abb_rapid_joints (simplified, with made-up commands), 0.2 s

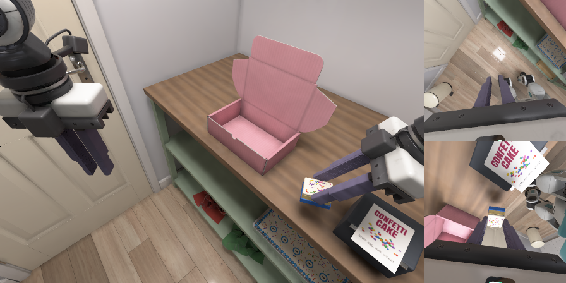R joints 64 79 -57 132 -82 75 -15, 366 -226 984, 17 38 -91, -91 42 0, 44. L joints 116 54 -101 119 108 -92 64, 378 218 1038, 0 0 -100, 0 -100 0, 22. Torso joints 373. Base. Head 0 46. Camera 151 0 1343, 70 0 -72, 0 -100 0
T_ROB_R: MoveAbsJ [64.2,79.4,-57.4,131.8,-82.3,74.7,-14.5], v10, fine, tool0;
T_ROB_R: g_MoveTo 44.4;
T_ROB_L: MoveAbsJ [116.2,53.7,-101.0,119.0,108.4,-91.8,63.9], v10, fine, tool0;
T_ROB_L: g_MoveTo 21.6;
Set_torso [372.8];
Set_base [0.0,0.0,0.0];
Set_head [0.0,45.9];

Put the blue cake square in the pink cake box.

T_ROB_R: MoveAbsJ [69.7,65.6,-61.4,124.1,-89.5,77.6,-4.1], v400, fine, tool0;
T_ROB_R: g_MoveTo 41.4;
T_ROB_L: MoveAbsJ [116.5,53.7,-100.7,118.7,108.9,-92.1,63.8], v10, fine, tool0;
Set_torso [369.4];
